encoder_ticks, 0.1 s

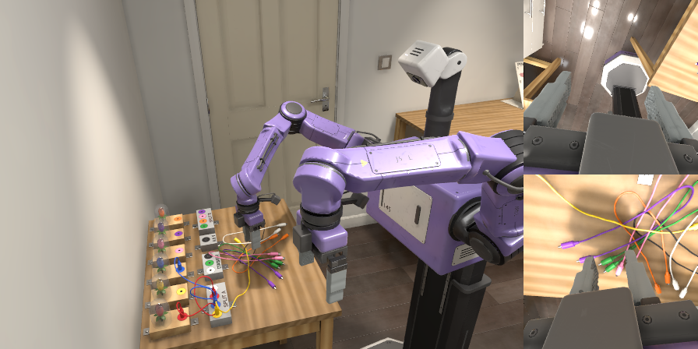R joints 123 43 51 101 -42 -88 63, 509 -217 125, -2 -1 -100, 14 -99 0, 36. L joints 158 16 20 73 14 -109 48, 531 249 382, 0 0 -100, 0 -100 0, 94. Torso joints 759. Base. Camera 798 718 882, -30 -83 -47, -93 36 -6
3451,2539,2630,3192,1572,1051,2765,36,3843,2228,2270,2882,2204,808,2596,94,759,0,0,2048

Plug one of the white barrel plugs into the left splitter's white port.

3458,2559,2581,3163,1728,866,2702,36,3843,2228,2270,2883,2203,810,2596,94,759,0,0,2048
